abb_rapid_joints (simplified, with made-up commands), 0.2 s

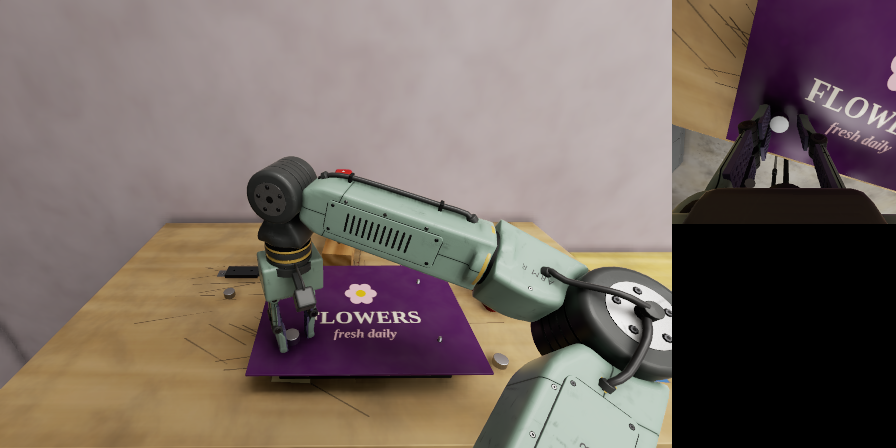R joints 54 106 -68 118 115 -100 49, 605 61 88, 0 1 -100, 36 -93 -1, 34. Torso joints 582. Base. Camera 247 -1 479, 88 -1 -48, -1 -100 0
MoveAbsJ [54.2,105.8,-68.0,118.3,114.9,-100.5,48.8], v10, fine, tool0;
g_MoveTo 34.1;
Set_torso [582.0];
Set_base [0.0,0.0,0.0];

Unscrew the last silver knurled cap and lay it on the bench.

MoveAbsJ [53.5,106.4,-68.2,118.5,115.2,-100.4,51.1], v20, fine, tool0;
g_MoveTo 32.8;
Set_base [0.1,-0.2,-0.1];
